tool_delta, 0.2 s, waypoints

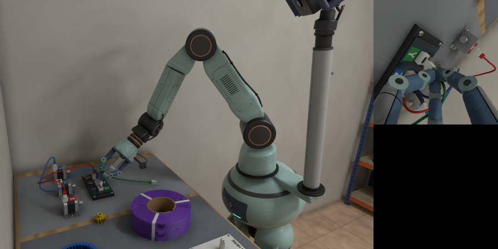R -268 483 912, -60 67 -45, -49 -74 -45, 0, tips 0 -8 146, 6 2 148, -6 2 148. Base. Camera 552, 2 29 96, 100 -6 0

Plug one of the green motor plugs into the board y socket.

Rt500506497i489495493m512495493
